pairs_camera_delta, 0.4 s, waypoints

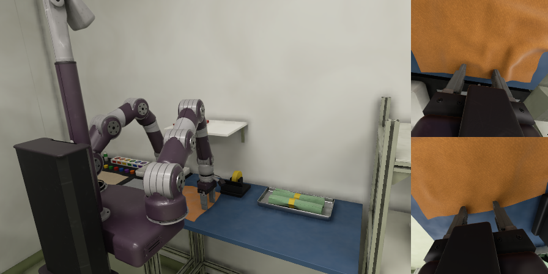R 14 312 1269, 7 96 27, 52 -27 81, 60. L -198 292 1386, 6 96 27, -50 26 -82, 60. Base. Camera 1480, -6 -96 -27

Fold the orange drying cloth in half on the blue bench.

R: position x=+0 y=+4 z=+1 | L: position x=+0 y=+6 z=+2 rotation rx=+0.2 ry=+0.2 rz=+0.0 | base forward=+0 left=+0 turn_left=+0.0
